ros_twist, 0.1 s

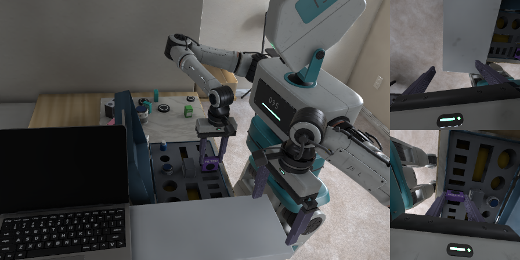R 303 -61 974, 0 1 -100, 98 -22 0, 57. L 350 320 1147, 0 0 -100, 0 -100 0, 128. Base. Camera 770 664 1749, -38 -70 -61, -91 40 10

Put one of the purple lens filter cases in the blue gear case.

right_twist: {linear: {x: -0.001, y: -0.002, z: -0.024}, angular: {x: 0.00, y: 0.00, z: 0.00}}
right_gripper: {position: 0.047}
left_twist: {linear: {x: 0.000, y: 0.000, z: 0.000}, angular: {x: 0.00, y: 0.00, z: 0.00}}
left_gripper: {position: 0.128}
cmd_vel: {linear: {x: 0.000, y: 0.000}, angular: {z: 0.00}}
